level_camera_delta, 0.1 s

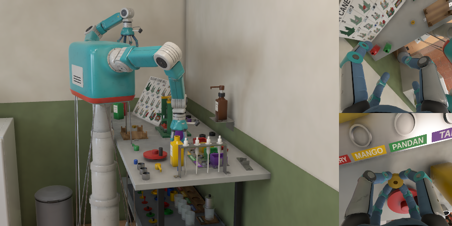R 46 587 2040, 0 100 0, -71 0 -71, 23, tips 0 -18 122, 18 0 122, 0 19 122, -18 0 122. L -264 167 2791, -1 100 0, 47 0 -88, 38, tips 0 25 123, 63 0 123, 0 -27 123, -63 0 123. Base. Camera 646, 0 21 98, 100 0 0

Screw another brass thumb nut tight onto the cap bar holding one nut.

R502474552500494500485t500512494i481500490m500481490r518500491 L500500500500500500499i501500499m500499500r500500500 B500500500
